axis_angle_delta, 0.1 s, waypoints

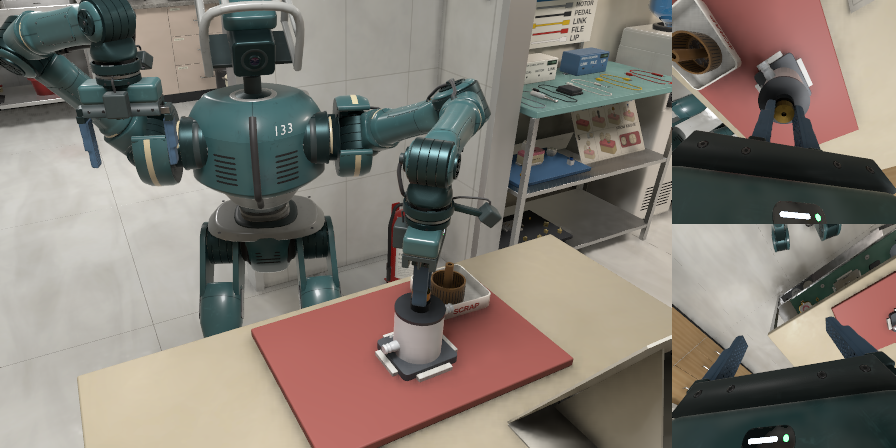R 379 -174 304, 0 0 -100, 0 100 0, 110. L 561 257 143, 0 0 -100, 92 -38 0, 25. Base. Camera 1231 71 642, -87 8 -49, 9 100 -1

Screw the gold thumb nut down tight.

right position: 0.0 0.0 0.0
left position: 0.0 0.0 0.0; rotation: 0.00 0.00 -1.00 56.1; gripper: 0.0
base: 0.0 0.0 0.0
